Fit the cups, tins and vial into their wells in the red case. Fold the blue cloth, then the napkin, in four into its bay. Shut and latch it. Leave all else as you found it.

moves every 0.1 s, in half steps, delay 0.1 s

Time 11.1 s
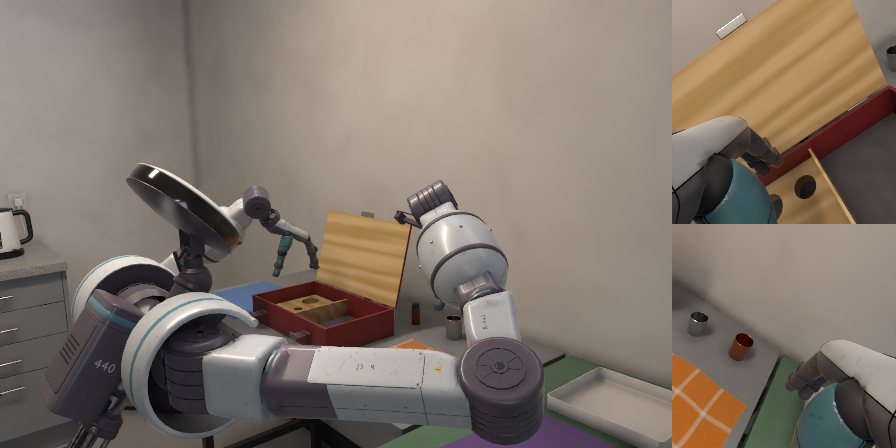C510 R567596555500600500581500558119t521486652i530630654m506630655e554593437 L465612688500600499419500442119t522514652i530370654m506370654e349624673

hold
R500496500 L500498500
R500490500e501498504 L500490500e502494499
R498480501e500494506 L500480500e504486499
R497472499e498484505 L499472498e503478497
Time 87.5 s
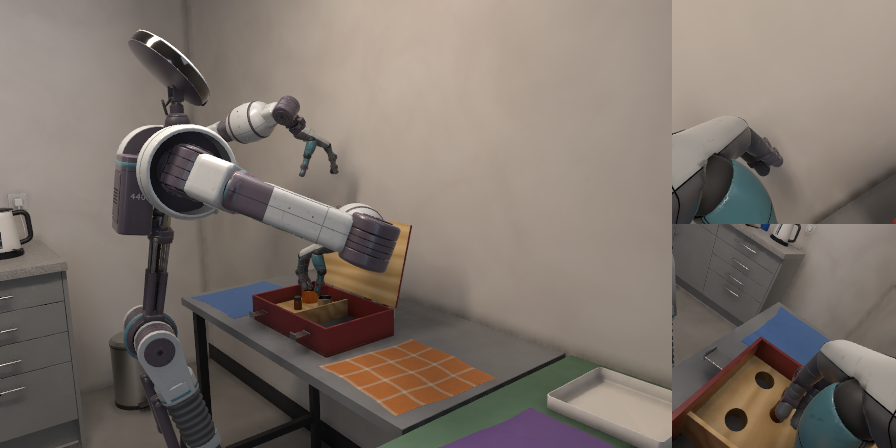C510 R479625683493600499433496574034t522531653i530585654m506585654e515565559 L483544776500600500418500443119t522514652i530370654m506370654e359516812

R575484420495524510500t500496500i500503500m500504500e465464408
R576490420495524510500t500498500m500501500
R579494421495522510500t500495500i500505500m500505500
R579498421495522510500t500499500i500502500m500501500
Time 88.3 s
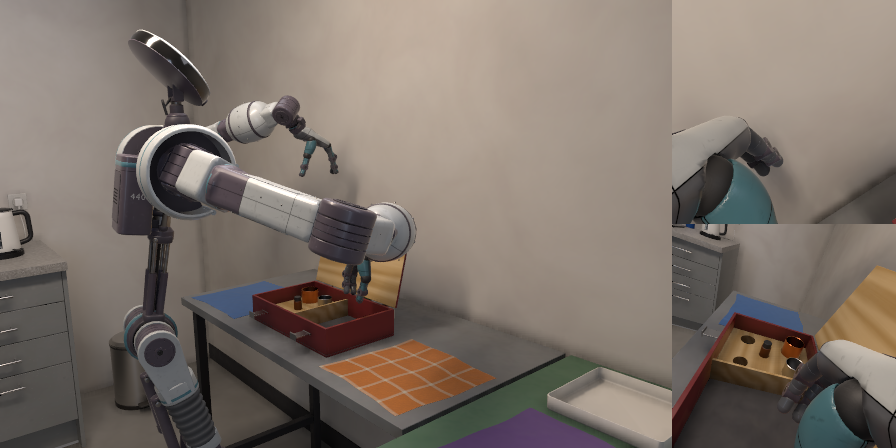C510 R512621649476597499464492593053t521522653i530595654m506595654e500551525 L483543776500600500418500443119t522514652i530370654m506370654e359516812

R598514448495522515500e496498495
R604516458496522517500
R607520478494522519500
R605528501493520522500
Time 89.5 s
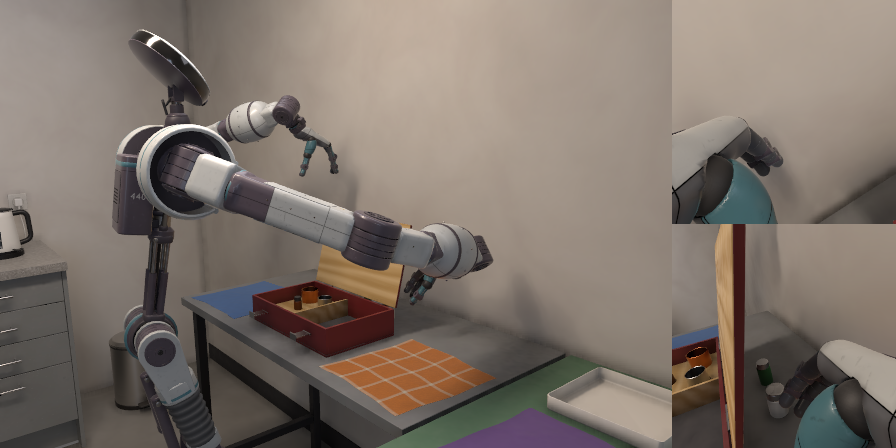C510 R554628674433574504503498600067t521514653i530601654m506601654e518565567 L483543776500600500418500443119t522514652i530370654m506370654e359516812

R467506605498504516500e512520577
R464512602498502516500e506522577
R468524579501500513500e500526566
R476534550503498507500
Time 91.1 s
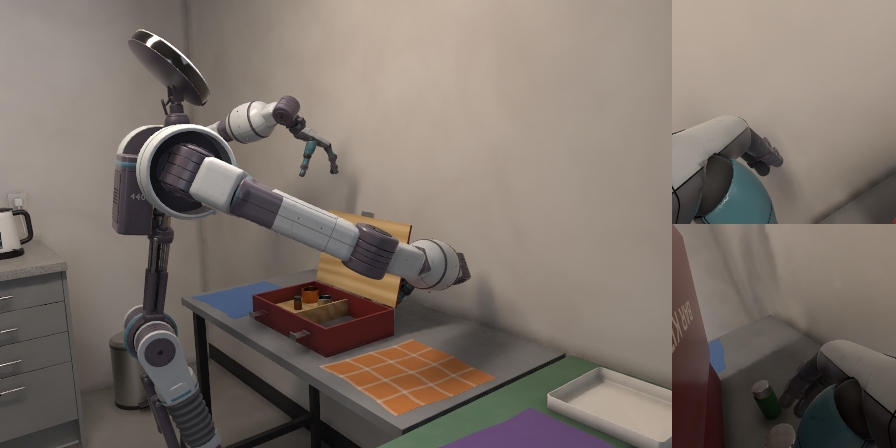C510 R542642698424565503503499600064t521516653i530600654m506601654e517576588 L483543776500600500418500443119t522514652i530370654m506370654e359516812

R490520502t500501500i500498500
Rt500499500
hold
Rt499500500i500499500
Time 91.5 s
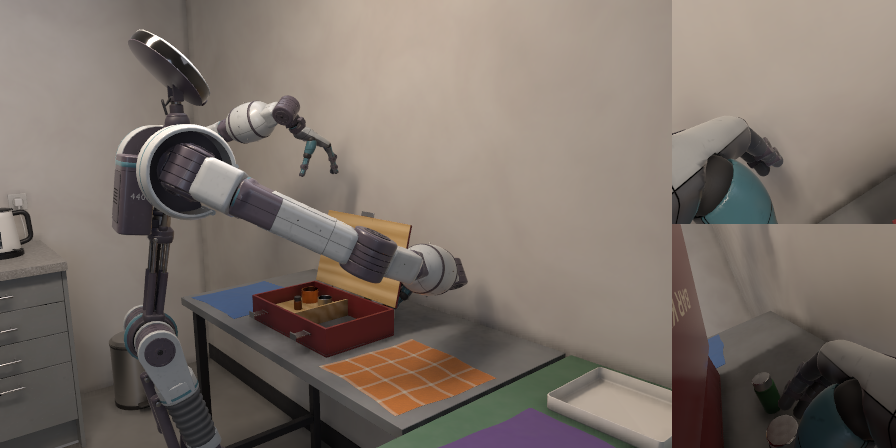C510 R540645698424565503503499600060t522518653i530598654m506599654e516579588 L483543776500600500418500443119t522514652i530370654m506370654e359516812

Rt500505500i500495500m500496500
Rt500508500i500492500m500493500
Rt500511500i500490500m500490500
Rt500510500i500489500m500489500
Rt500510500i500489500m500489500
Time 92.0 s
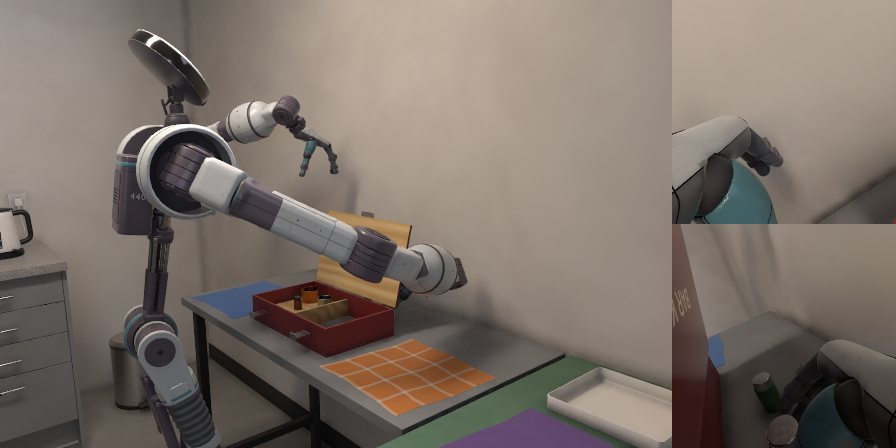C510 R540645698424565503503499600046t521525653i530590654m506592654e516579588 L483543776500600500418500443119t522514652i530370654m506370654e359516812

Rt500505500i500490500m500489500
Rt500504498i500499499m500499499
Rt501515496i500495498m500498498
Rt502526493i500490496m500496497
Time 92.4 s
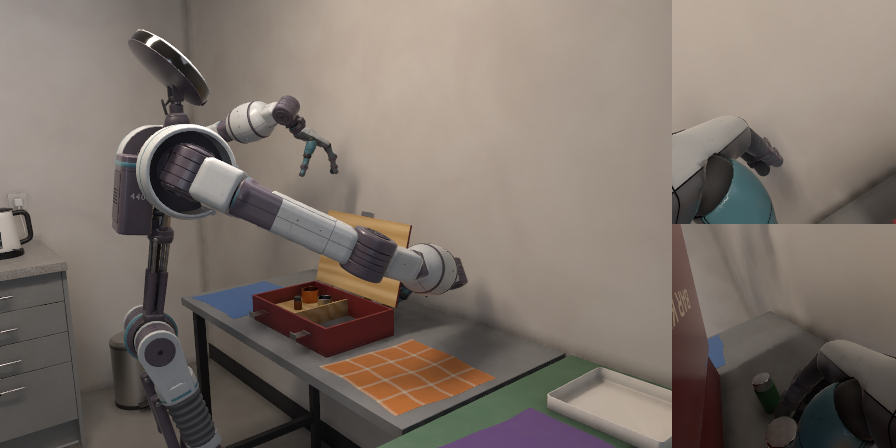C510 R540645698424565503503499600034t522529653i530582654m506585655e516579588 L483543776500600500418500443119t522514652i530370654m506370654e359516812

Ri500488496m500493497
Rt501523494i500485496m500490497
Rt500517496i500488497
Rt500514497i499490498m501492498
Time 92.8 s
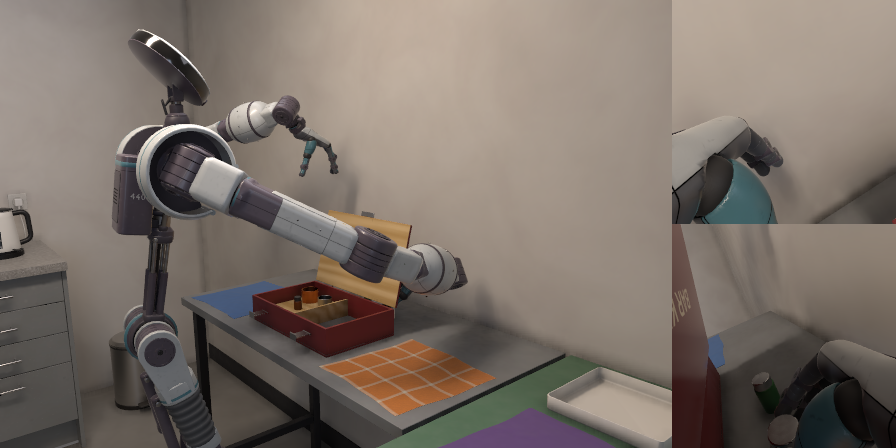C510 R540645698424565503503499600031t522533652i530582654m506586654e516578588 L483543776500600500418500443119t522514652i530370654m506370654e359516812

Ri499491498
R501500497t500519495i499489497m501492498
R510488486500502500500t500522493i500487496m500491497e506488487
R521470471500504500500t501523493i500486496m500490497e508478469
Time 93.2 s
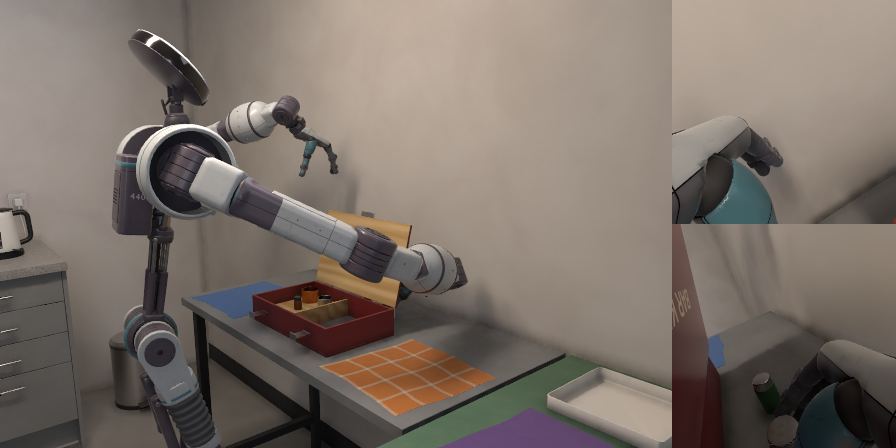C510 R540645698424565503503499600031t522532653i530581654m506586654e516578587 L483544776500600500418500443119t522514652i530370654m506370654e359516812

R537458445500510500500t501521494i500488496e505474445
R543460422500514500500t501518496i500490498m500491498e498474426
R545466404501516502500t501520495i499488497m500490497e493476413
R541468399501516502500t502523493i499487496e487476411
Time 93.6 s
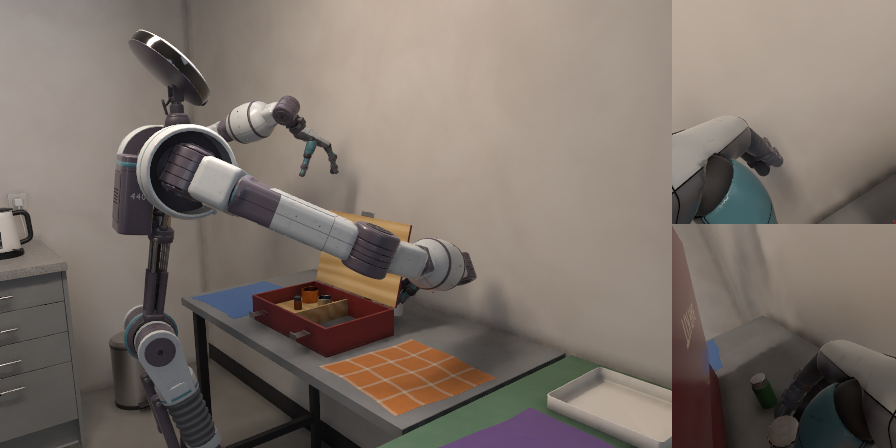C510 R547638687425566508510500600031t521533653i530581654m506586654e517573577 L483544777500600500418500443119t522514652i530370654m506370654e359516812

R534474397501518502500e481478405
R525470398500520500500e475472400
R508470396500520500500e465470391
R487466398500520500500e455464382
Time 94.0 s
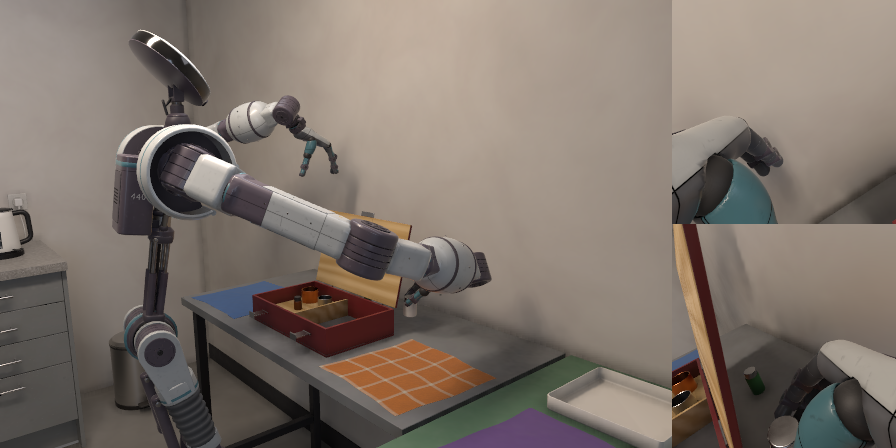C510 R554632666426565518523499597030t521533653i529581654m505585654e513568556 L483543776500600500418500443119t522514652i530370654m506370654e359516812

R456468412501520502500e447460379
R428462435501518502500e441454383
R408466460501514502500e443454400
R400466480500510500500e448456419
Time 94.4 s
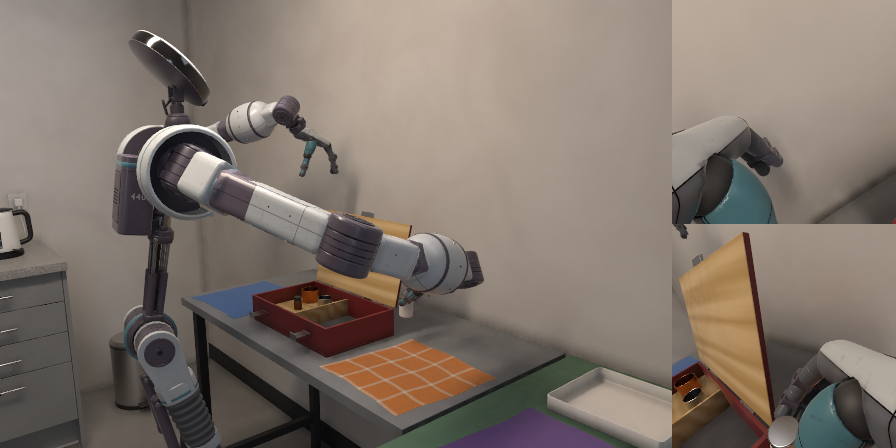C510 R543623646430565530539499592030t521533653i529581654m505585654e498556525 L483543776500600500418500443119t522514652i530370654m506370654e359516812

R394476497501506502500e455464438
R395476510501506502500
R396482518501504502500
R396484525
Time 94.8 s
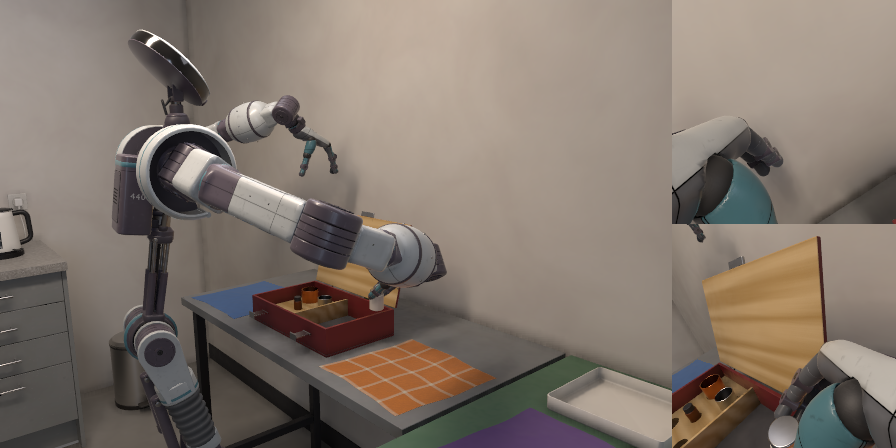C510 R520618647432565533544499590030t521533653i529581654m505585654e490549513 L483543776500600500418500443119t522514652i530370654m506370654e359516812

R397486533
R399490538
R401494544
R403496550e510504509
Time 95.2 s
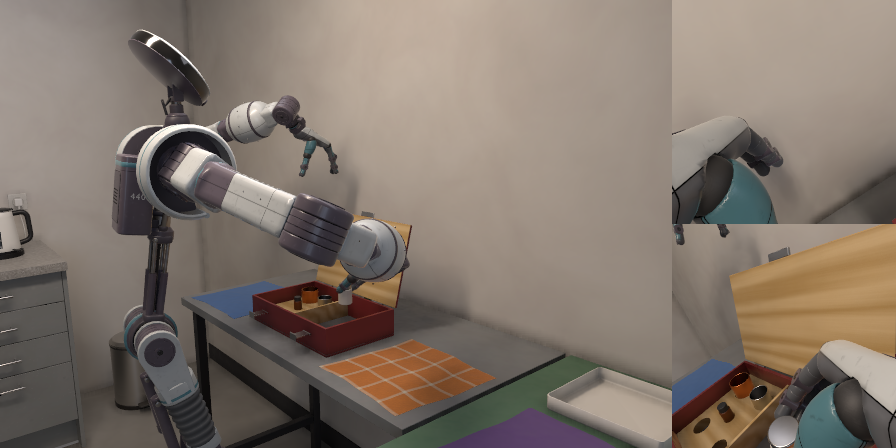C510 R501616653432565534544499590030t521533653i529581654m505585654e487547511 L483543776500600500418500443119t522514652i530370654m506370654e359516812

R408500556e520508520
R412502561500498500500
R415508564500496500500
R417512570
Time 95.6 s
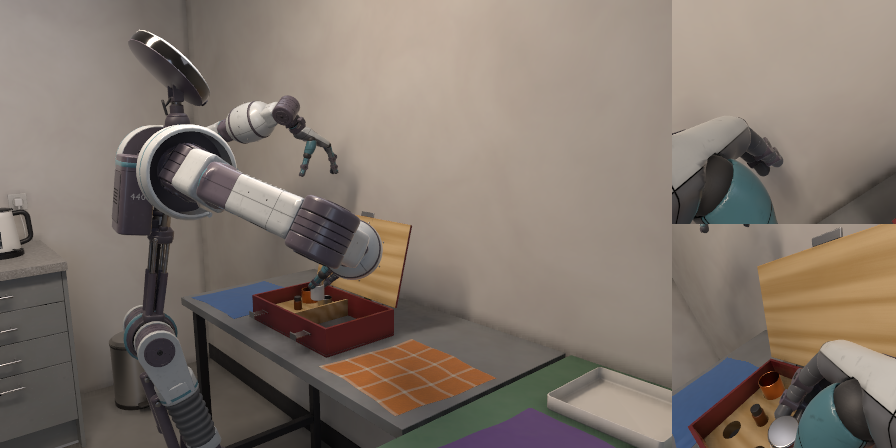C510 R480616665432565533543499590030t521533653i529581654m505585654e491550515 L483543776500600500418500443119t522514652i530370654m506370654e359516812

R421518573502496499500
R426520575502496499500
R431526578500496500500t501523494m501489496
R434530581e536562589
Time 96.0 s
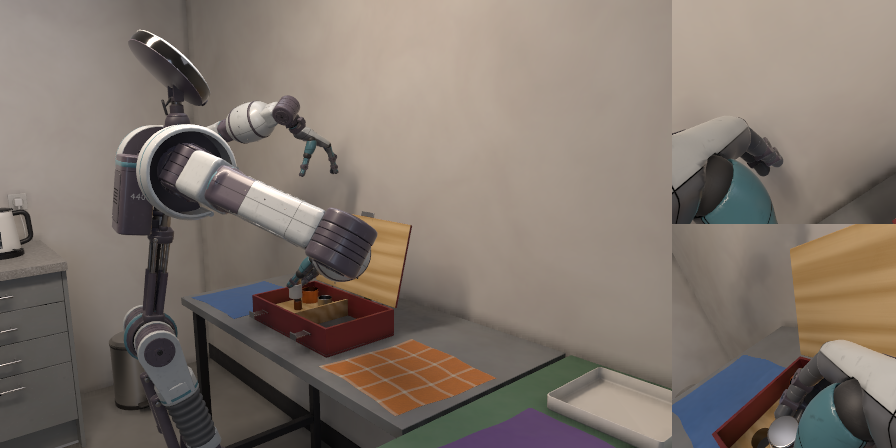C510 R461620683430565531540499592030t521533653i529581654m505585654e503562534 L483543776500600500418500443119t522514652i530370654m506370654e359516812

R441540580
R446546578
R461546560
R476542539501506497500
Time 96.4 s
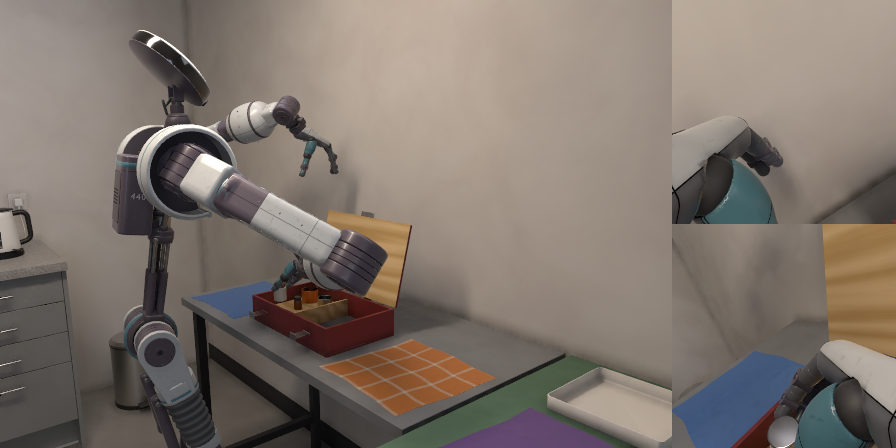C510 R448629700429564530538499592030t521532653i529580654m506585654e505579551 L483544777500600500418500443119t522514652i530370654m506370654e359516812

R493528520
R498514505500504500500
R502502499
hold
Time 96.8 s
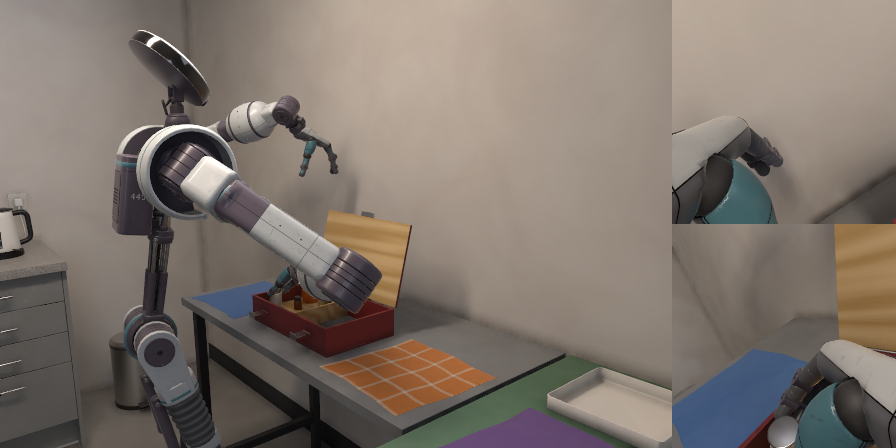C510 R447634704431565532541499591030t521532653i529580654m506585654e503584553 L483543776500600500418500443119t522514652i530370654m506370654e359516812

hold
R502504499497500499500
R503508501496500500500
R501508502494500500500
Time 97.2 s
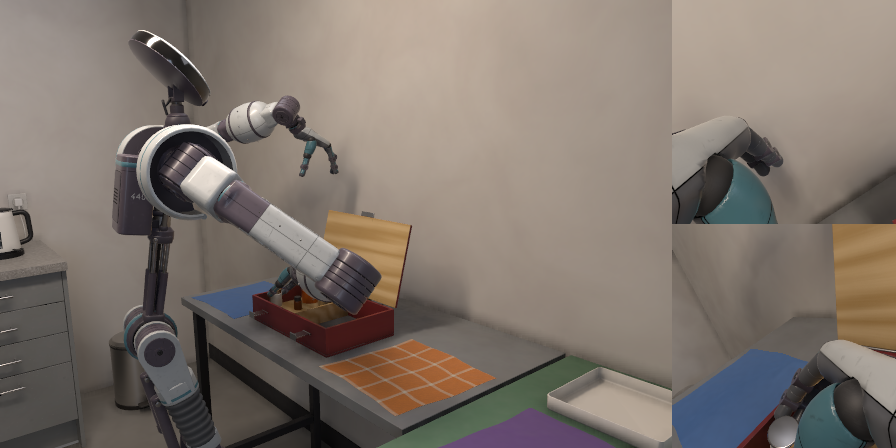C510 R447634704431565531541500591030t521532653i529580654m506585654e503585553 L483543776500600500418500443119t522514652i530370654m506370654e359516812

R501508502494500500500
R501508502496500500500
hold
R500504500
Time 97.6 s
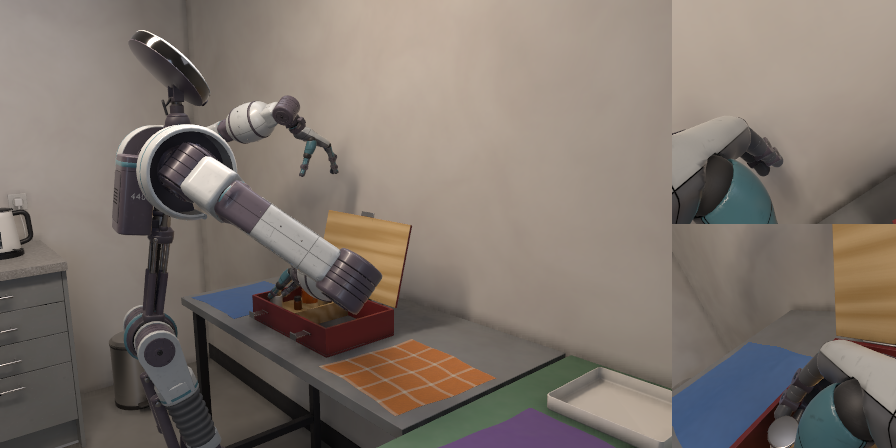C510 R447636704431566529541503591030t521532653i529580654m506585654e503585554 L483543776500600500418500443119t522514652i530370654m506370654e359516812

hold
R500504500
R500504500
R500504500
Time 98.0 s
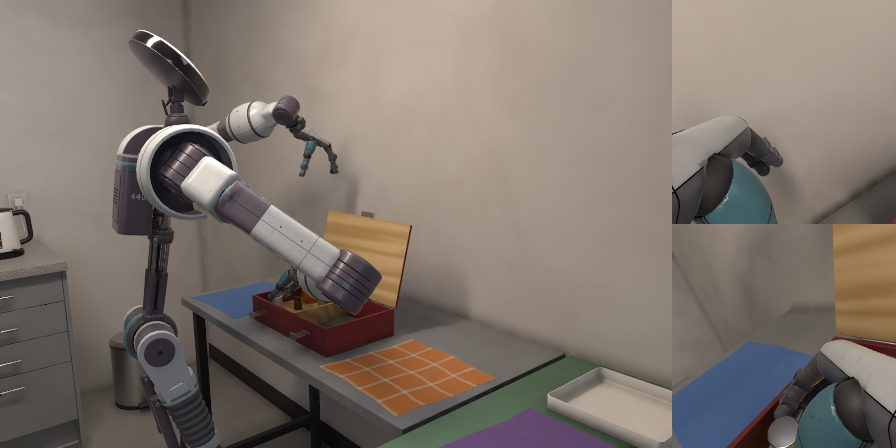C510 R447637704431566529541503591030t521532653i529580654m506585654e503586554 L483543776500600500418500443119t522514652i530370654m506370654e359516812

R500502500
R500502500
R500504500
R500504500
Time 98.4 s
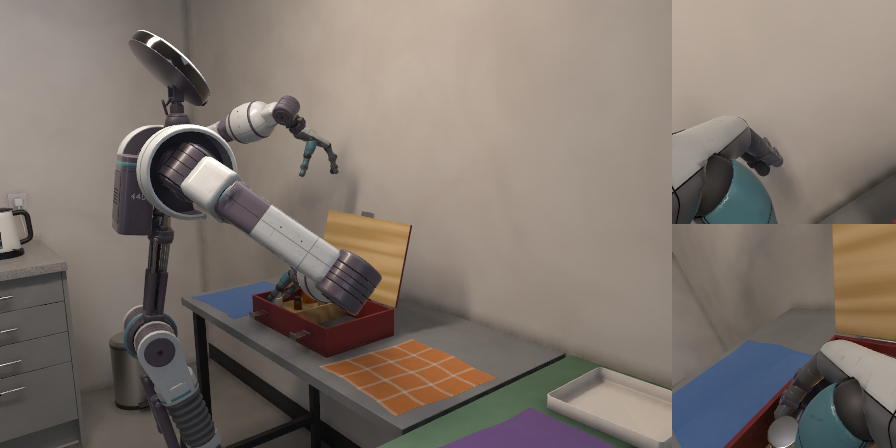C510 R447638704431566529541503591030t521532653i529580654m506585654e503586554 L483543776500600500418500443119t522514652i530370654m506370654e359516812

R500504500
R500506500
R500508500
R500508500
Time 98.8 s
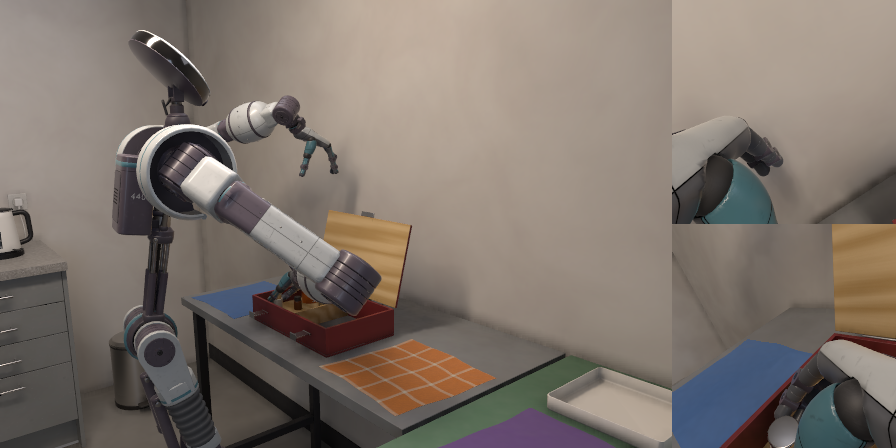C510 R447639704431566529541503591030t521532653i529580654m506585654e503586554 L483543776500600500418500443119t522514652i530370654m506370654e359516812

R500508500
R500510500
R500510500
R500510500
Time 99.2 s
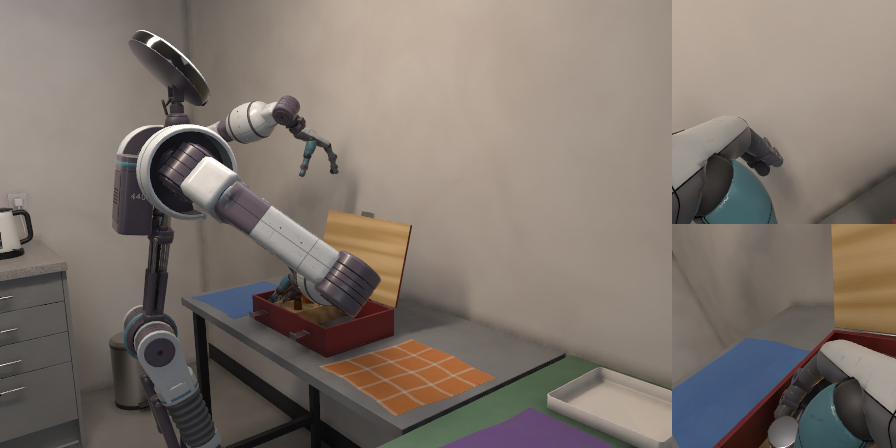C510 R447641704431566529541503591030t521532653i529580654m506585654e502587555 L483543776500600500418500443119t522514652i530370654m506370654e359516812

R500510500
hold
hold
Rt502520495i500490497m500491497
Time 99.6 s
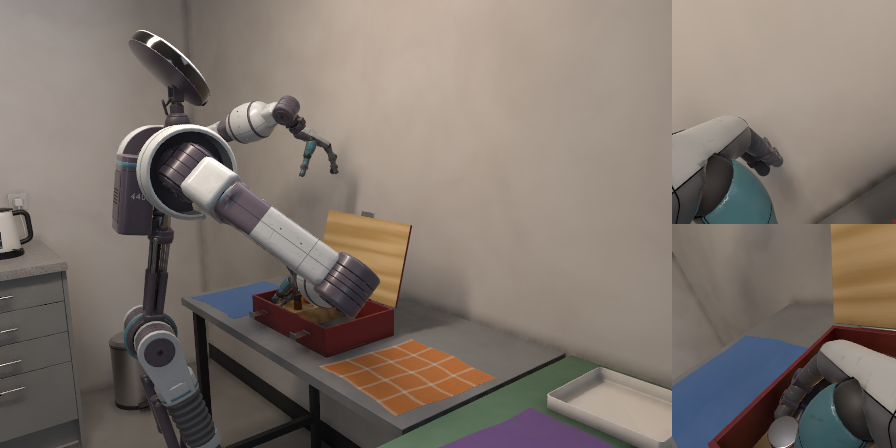C510 R447643704431566529541503591030t521532653i529580654m506585654e502588555 L483543776500600500418500443119t522514652i530370654m506370654e359516812

Rt501508498i500496499m500496499
Rt500499500i500501500m501500500
Rm500501500
Ri500501500m500501500
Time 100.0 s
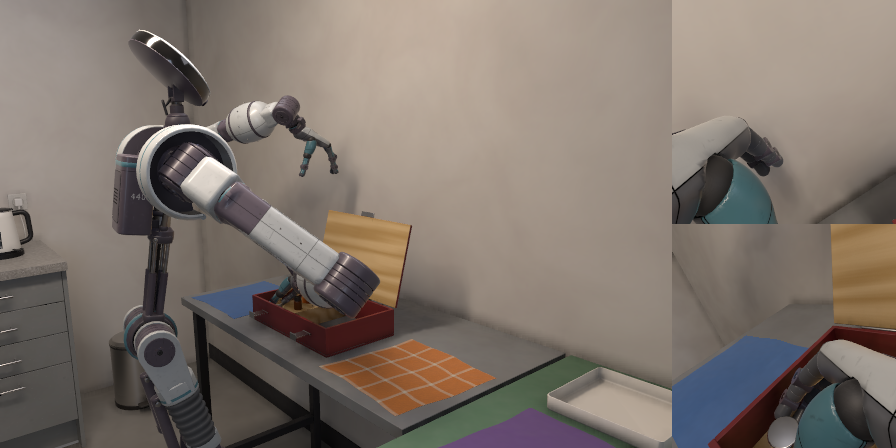C510 R447643704431566529541503591033t521530653i530582654m506586654e502588555 L483543776500600500418500443119t522514652i530370654m506370654e359516812

Rt500500499i500501500m500501500
Rt500498500i500502500m500503500
Rt500495500i500506500m500506500
Ri500507501m500507500
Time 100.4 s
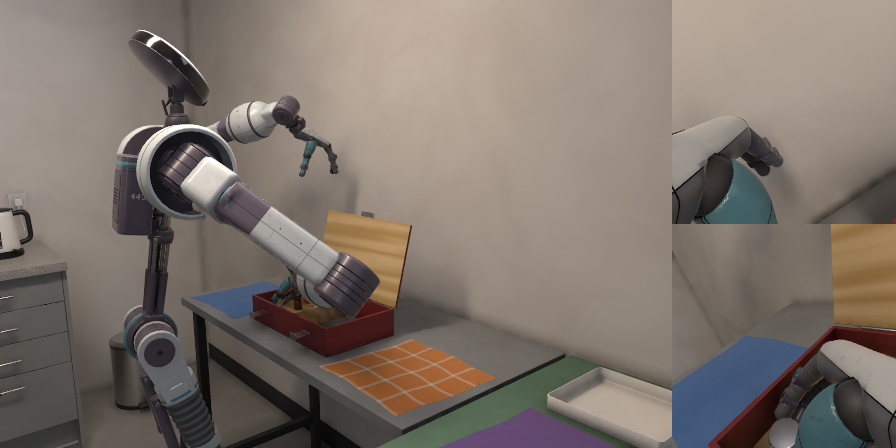C510 R447643704431566529541503591039t521528653i530585654m506589654e502588555 L483543776500600500418500443119t522514652i530370654m506370654e359516812

Rm500506500
R502500499 Lt500499500i500501500m500501500
R509484495500502496500i500501500 L499510503501504502500t500496501i500504501m500505500
R520462490499504492500 L498522505501508502500t500493501i500507501m500508500
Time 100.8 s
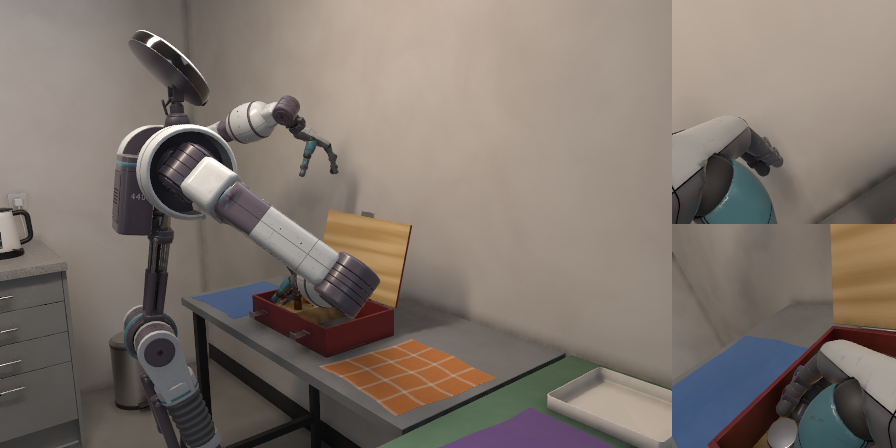C510 R447642704431567529541503591047t521525653i530590655m506595654e502587555 L483544776500600500418500443119t522513652i530372654m506370654e359516812

R539446479498506490500m500498500e510460470 L494546502494514500500t500491501i500509501m500510500
R557440470497504486500m500496500e515438462 L493568498486520497500t500489500i500510500m500510500
R569446461495502487500e516428458 L492588495479522495500t500489500i500510500m500511500
R576456458491502488500e514424458 L493594492474520493500t499489500i500510500m500511500
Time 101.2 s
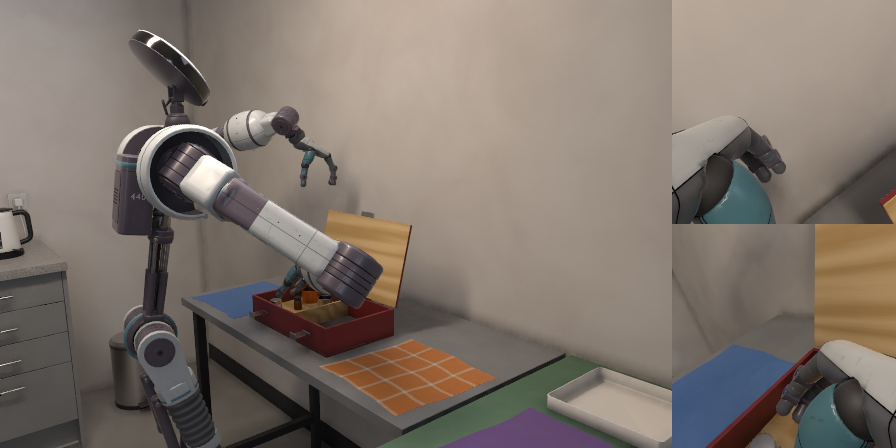C510 R457631699439573530545500589046t521525653i530590655m506592654e503580548 L482555776500600494412497453097t522501653i530384655m506383654e354520812

R577468454490502491500e510428458 L494604489471518492500t499490500i500510500m500511500
R578470453492502490500 L498600490469518491500t500489500i500511500m500511500
R577478449489504489500 L502604493469518491500t500489500i500510500m500510500
R577480449489506489500 L506604498470516488500t501494500i500503500m500502500
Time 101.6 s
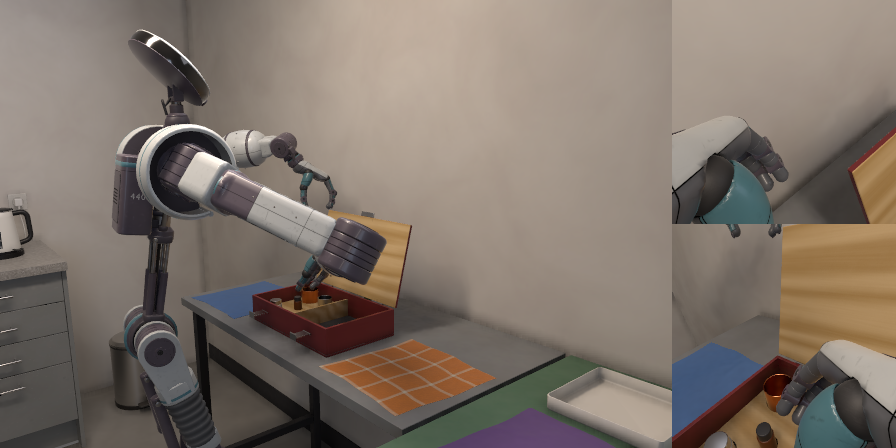C510 R474624688445579527547503588046t521525653i530590655m506591654e505565539 L481576773502596473406493468071t521488653i530397655m506397654e344528811

R574480448489510487500 L511604502472512489500t500502500m500501500
R571480445490514485500 L519606506474510488500t500501500i500502500m500502500e506532498
R569480444490516485500 L528604506476510488500t500496500i500504500m500502500e522534500
R570480441490520485500 L536600505479510489500t501481498i500512499m500505499
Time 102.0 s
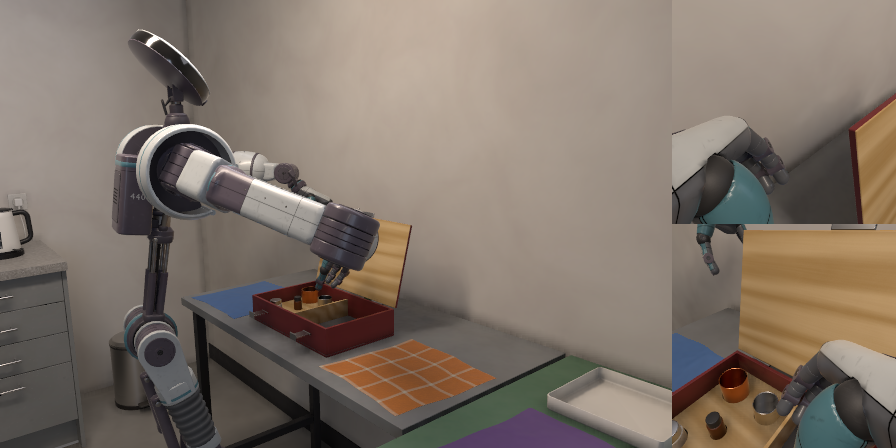C510 R492619675458587525557504582046t521525653i530590655m506591654e500553526 L486601773506588452402496479063t521485653i530401655m506401654e344537811

R572482441489522483500 L547596499481510490500t500499500i500501500m500501500
R574480442489522483500 L556584489481510490500t500503500
R579482444490520485500e477464468 L561572475481512490500
R582486445488518485500 L565562458482514492500
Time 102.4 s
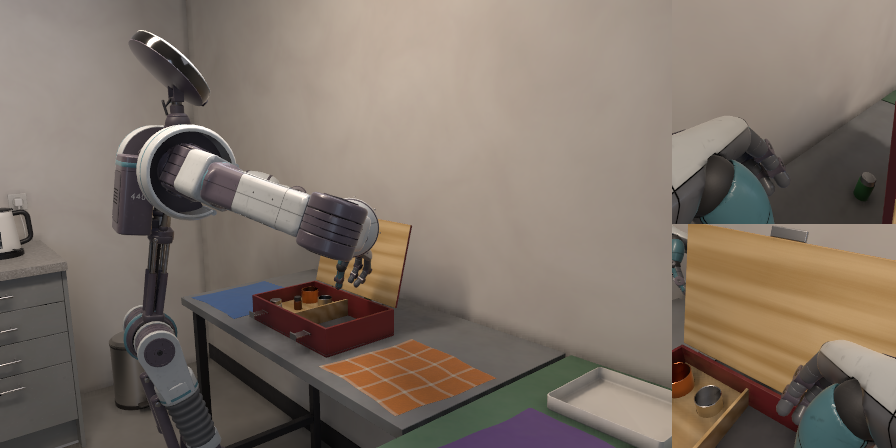C510 R507616663471592524568503573046t521525653i530590655m506591654e495547518 L495617771507580441401499487058t522481653i530403655m506402654e353547811

R584486451489514487500 L570544441481518494500
R584488455490510491500 L567532428481520496500e588560477
R586488461491508493500 L564524420482520498500e589552475
R586488463491506493500 L560516417485522499500e589548470
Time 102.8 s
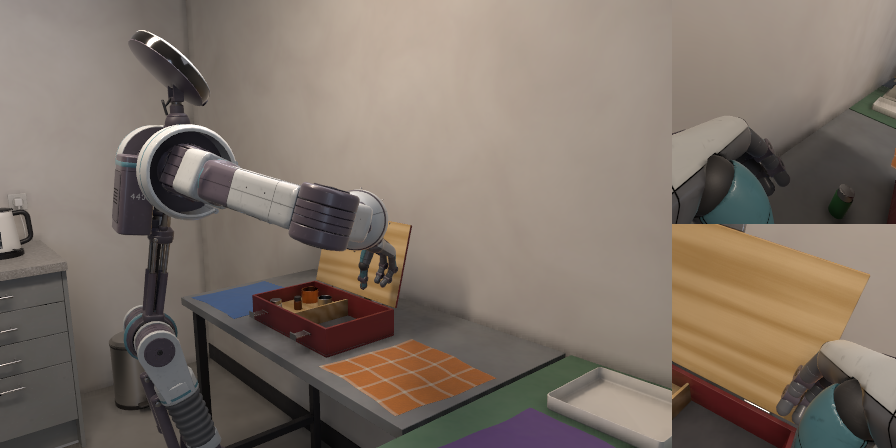C510 R528613652481596519576502565046t521525653i530590655m506591654e491541513 L511626755499570429400502503060t522482653i530402655m506402654e375564805

R590490468490502491500 L553518415486522503500e588546467
R594486471489500489500 L552512418488520502500e585538464
R595490474488500490500 L546514423492518501500e576530465
R598490476487502488500 L537516428496518500500e567524468
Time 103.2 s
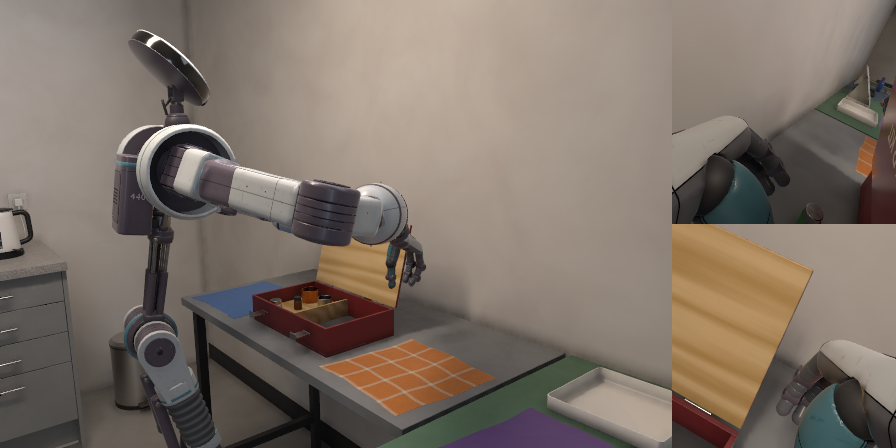C510 R548610645488599511576502564046t521525653i530590655m506591654e493540515 L521629736486563424402502519060t522482653i530402655m506402654e394572797

R597490478486500486500 L527516441500514500500
R592490484488498485500 L520516452502512499500
R577492488489498487500 L512514465504508499500
R557494493491500488500 L504514477504504499500
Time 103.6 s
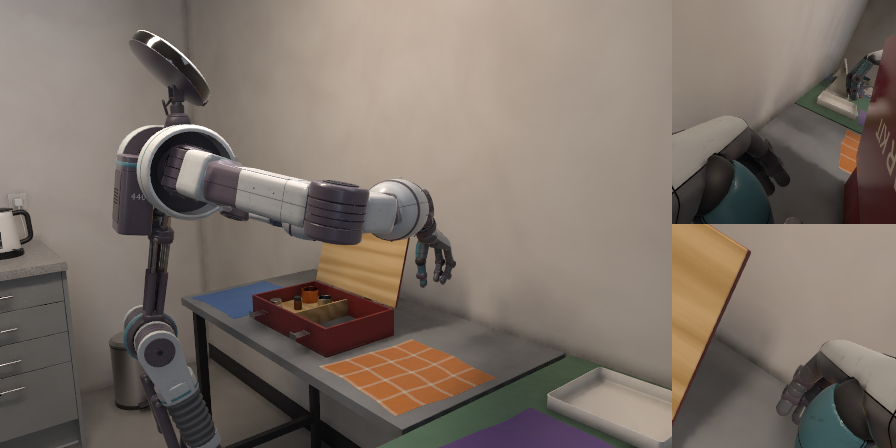C510 R568609640496600502576501565046t521525653i530590655m506591654e498541520 L526632725479564426404502529060t522482653i530402655m506402654e404576792

R533496496495500491500 L500508489
hold
hold
hold
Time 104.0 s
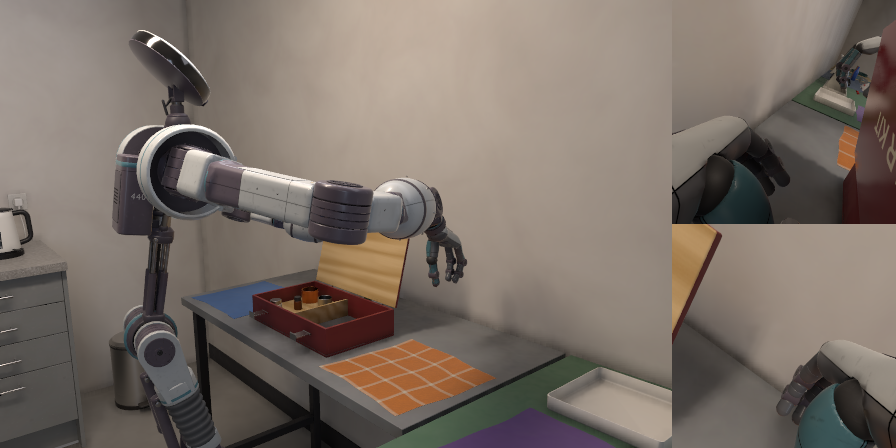C510 R573608640500600500576500565046t521525653i530590655m506591654e499541522 L526634724479564426404502529060t522482653i530402655m506402654e404576792

L500516494500502500500
L498532488t500499500i500501500m500501500
L496542484t500496500i500503500
L494538485502500499500t500498500i500502500e501514491
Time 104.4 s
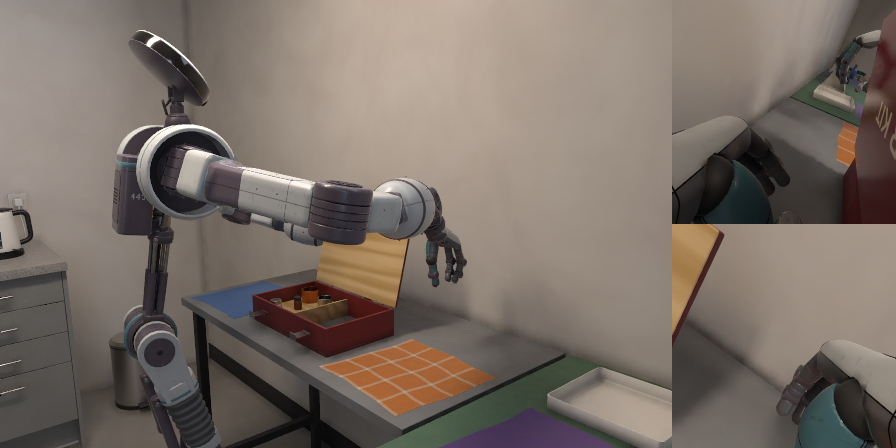C510 R573608640500600500576500565046t521525653i530590655m506591654e499541522 L525638722478564427405502530059t522482653i530403655m506402654e405578791

L494534485t500497500i500502500m500501500e501510491
L498526488t500491499i500506499m500504499e502512493
R500502500 L497518493t500499500i500501500m500501500e500510496
Lt500502500i500499500m500501500e497504499
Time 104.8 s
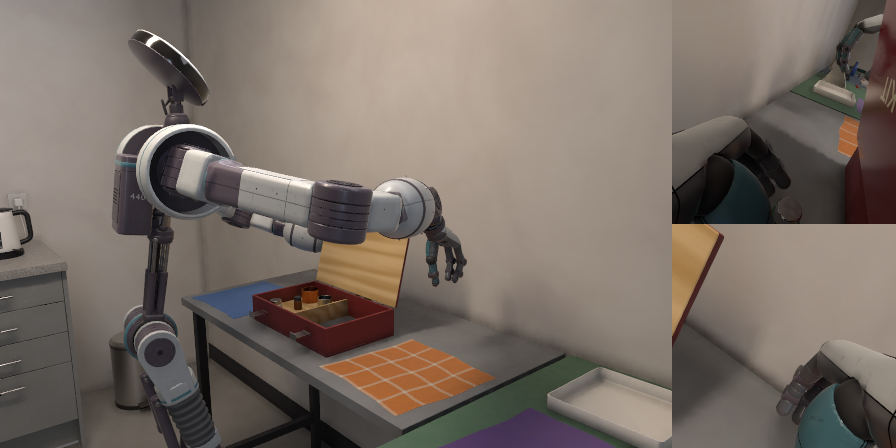C510 R572608640500600500576500565046t521525653i530590655m506591654e499541522 L524645719478565427405502530049t522475653i530407654m506405654e405581789

hold
Lt500499500i500502500m500501500
L497504499t500495500i500507500m500505500
Lt500491500i500510500m500508500
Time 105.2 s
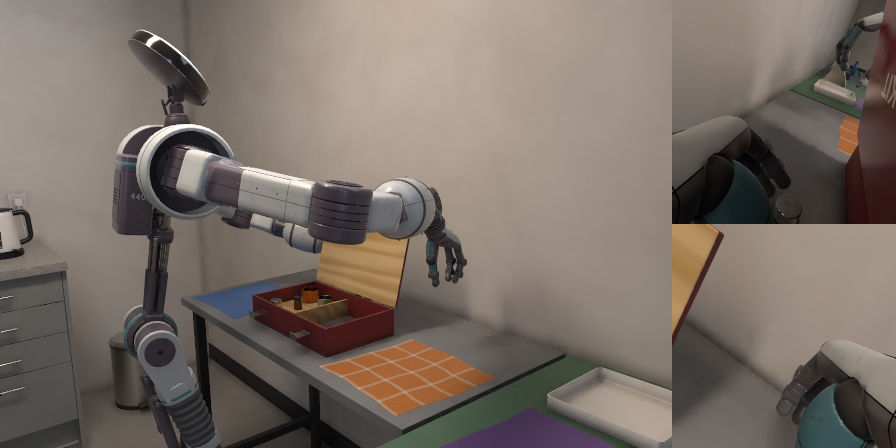C510 R573608640500600500576500565046t521525653i530590655m506591654e499541522 L524645719478565427405502530051t522478653i530407655m506405654e405582788

Lt500489500i500511500m500510500
Lt500490500i500511500m500511500
Lt500491500i500511500m500511500
Lt500491500i500503500m500511500
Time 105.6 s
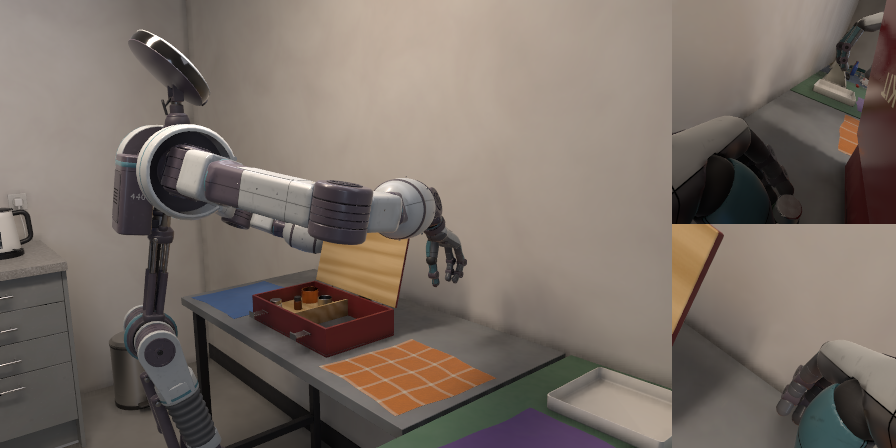C510 R573608640500600500576500565046t521525653i530590655m506591654e499541522 L524645719478565427405502530027t522466653i530420655m506418654e405582788

Lt500496498i500505498m500499499
Lt501487496i500509496m500500498
Lt501484495i500512496m500501498
Lt501482496i499513497m500505499
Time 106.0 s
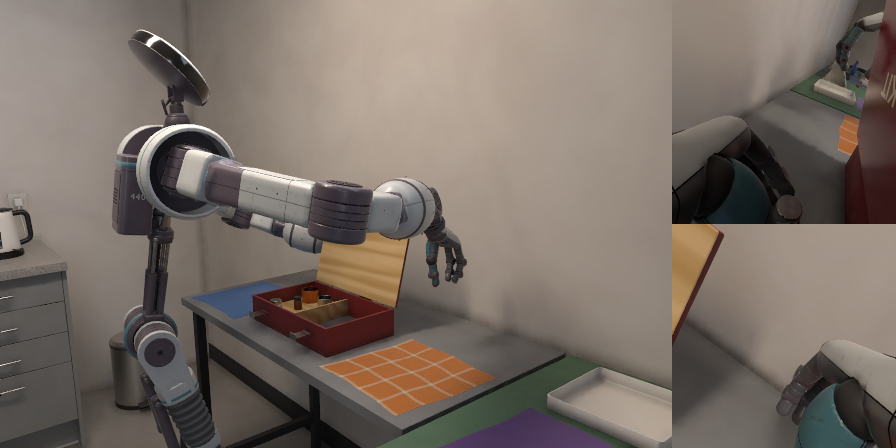C510 R573608640500600500576500565046t521525653i530590655m506591654e499541522 L524645719478565427405502530024t522465653i530421654m506419654e405582788

Lt501483496m500505499
Li499514496
Lt502483495
hold
L499498503
L492486518499504498500
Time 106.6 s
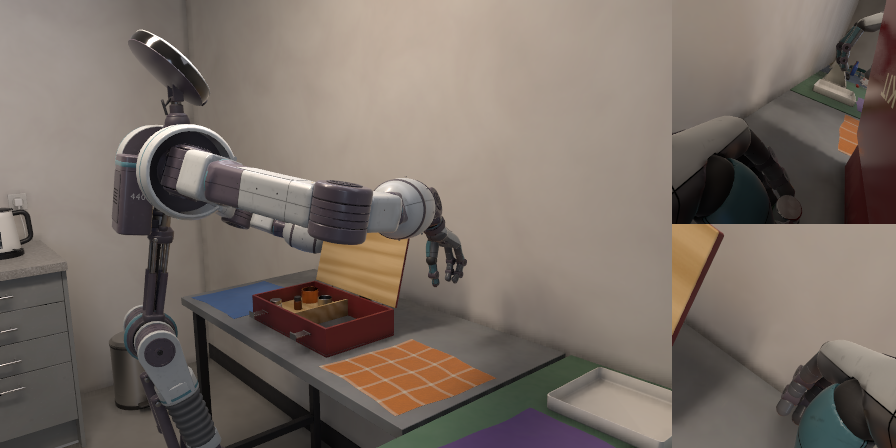C510 R573608640500600500576500565046t521525653i530590655m506591654e499541522 L524645719478565427405502530023t521465653i530422655m506420654e405582788

L482472537499506498500
L465470560500504500500t503482495e469476527
L446478578t502483495i500513496e451476534
L437488586498498501500t503482495e434482534
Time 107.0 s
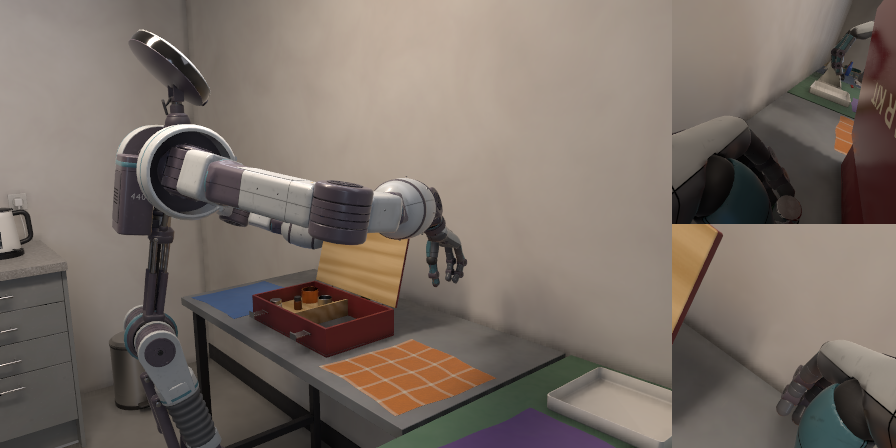C510 R573608640500600500576500565046t521525653i530590655m506591654e499541522 L520641727477565428406503533023t521465653i530422655m506420654e401579792

L431492584498496501500t503479494i500515495m501505498e427484532
L430492580498492501500t503477493i499517494m501506498e420482531
L427494577500490500500t503480494i499515495e414482528
L421494573500488500500t503481494i499514495m500505498e409478526
